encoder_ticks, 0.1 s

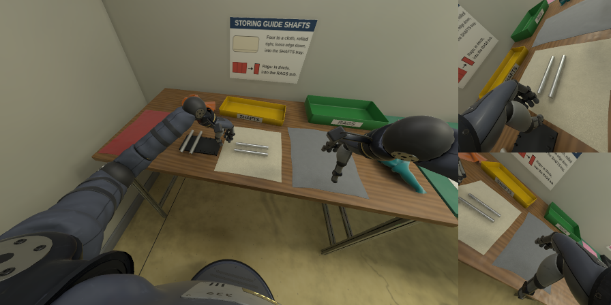R joints 94 65 -86 131 -118 81 -111, 472 -223 1001, 0 0 -100, 100 0 0, 96, tips 15 -12 123, 21 106 124, 4 106 125, -13 107 122, -28 104 102. L joints 50 33 -41 96 56 -77 1, 594 136 902, 0 0 -100, -76 65 0, 24, tips 15 -27 124, 21 -66 125, 4 -66 125, -12 -67 121, -28 -69 109. Torso joints 655. Base. Head 12 48. Camera 127 16 1365, 65 14 -74, 21 -98 0
3117,2782,1075,3542,710,2964,780,96,15,-12,123,21,106,124,4,106,125,-13,107,122,-28,104,102,2616,2423,1578,3141,2685,1176,2063,24,15,-27,124,21,-66,125,4,-66,125,-12,-67,121,-28,-69,109,655,0,0,2048,2186,2594

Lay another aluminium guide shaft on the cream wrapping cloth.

3117,2782,1075,3542,710,2964,780,96,15,-12,123,21,106,124,4,106,125,-13,107,122,-28,104,102,2621,2455,1596,3100,2791,1180,1903,24,15,-28,124,21,-67,125,4,-66,125,-12,-67,121,-28,-69,109,655,0,0,2048,2186,2594
